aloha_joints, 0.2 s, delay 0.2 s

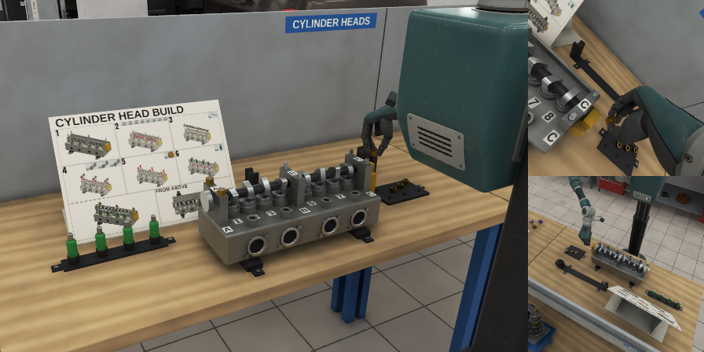R joints 89 69 -115 121 -140 45 -117, 490 -210 171, 1 1 -100, 98 21 1, 8, tips 15 34 124, 24 59 126, 6 53 125, -10 43 56, -22 42 51. Torso joints 847. Base. Camera -423 636 640, 79 -45 -42, -48 -87 3
[1.556, 1.199, -1.998, 2.110, -2.443, 0.788, -2.034, 0.08, 0.015, 0.034, 0.124, 0.024, 0.059, 0.126, 0.006, 0.053, 0.125, -0.010, 0.043, 0.056, -0.022, 0.042, 0.051, 0.847, 0.000, 0.000, 0.000]

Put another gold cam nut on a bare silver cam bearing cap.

[1.705, 1.223, -2.046, 2.197, -2.178, 0.705, -2.426, 0.00, 0.017, 0.045, 0.120, 0.023, 0.051, 0.123, 0.006, 0.050, 0.123, -0.011, 0.042, 0.056, -0.021, 0.041, 0.052, 0.846, 0.000, 0.000, 0.000]
